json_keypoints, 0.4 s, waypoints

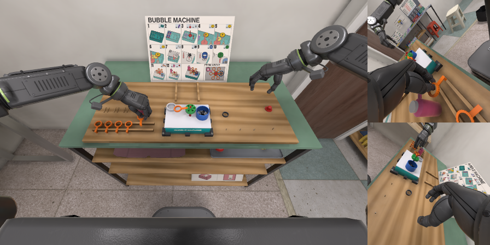R 538 -287 161, 0 1 -100, 37 93 1, 46, tips 13 10 104, 20 69 105, 5 69 106, -8 34 56, -18 34 49. L 468 155 82, 4 -6 -100, 13 99 -5, 0, tips 12 -34 105, 20 -45 106, 5 -44 106, -8 -34 51, -18 -33 46. Base. Head 0 54. Camera 126 0 523, 58 0 -82, 0 -100 0
{"right": {"points": [537.7, -287.7, 280.9, 525.8, -317.6, 160.7, 550.0, -256.3, 161.1], "thumb": [12.6, 10.2, 104.5], "index": [20.1, 68.7, 105.3], "middle": [4.9, 68.5, 105.6], "ring": [-8.4, 33.5, 55.6], "little": [-18.5, 33.6, 49.1]}, "left": {"points": [463.6, 162.5, 202.0, 469.4, 165.3, 81.8, 466.7, 145.5, 82.8], "thumb": [12.3, -33.6, 105.1], "index": [20.1, -44.6, 105.5], "middle": [4.9, -44.4, 106.1], "ring": [-8.4, -33.9, 51.2], "little": [-18.0, -33.3, 46.1]}, "base": [0.0, 0.0, 0.000], "head": [0.002, 0.951]}

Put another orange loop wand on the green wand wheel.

{"right": {"points": [537.9, -288.0, 280.7, 525.9, -318.0, 160.5, 550.2, -256.4, 160.9], "thumb": [12.8, 10.2, 104.5], "index": [20.1, 68.9, 105.3], "middle": [4.9, 68.4, 105.6], "ring": [-8.5, 33.4, 55.6], "little": [-18.3, 33.6, 49.1]}, "left": {"points": [495.2, 74.6, 258.9, 499.9, 78.2, 138.6, 502.2, 58.3, 139.8], "thumb": [13.2, -43.1, 102.2], "index": [19.1, -41.8, 104.2], "middle": [4.7, -40.4, 104.0], "ring": [-8.5, -34.4, 49.7], "little": [-17.8, -33.8, 45.5]}, "base": [0.2, 0.0, 0.001]}
